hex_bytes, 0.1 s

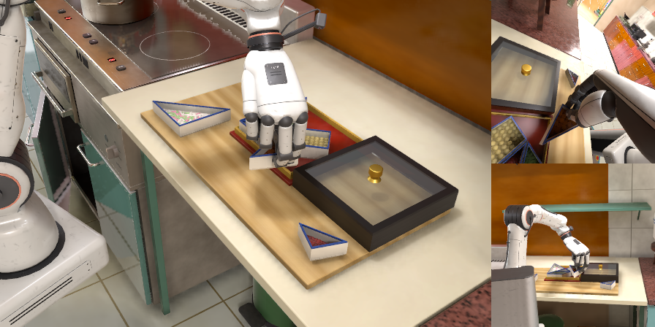R 73 599 849, -1 100 7, 20 7 -98, 0, tips 21 58 176, 33 77 178, 8 76 178, -14 61 79, -31 60 72. Base. Camera 709, 0 59 81, 100 -1 0

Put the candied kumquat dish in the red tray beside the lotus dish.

8067DA8057EB8198EAFFF800800800800800800800800800800800800800800800800800800
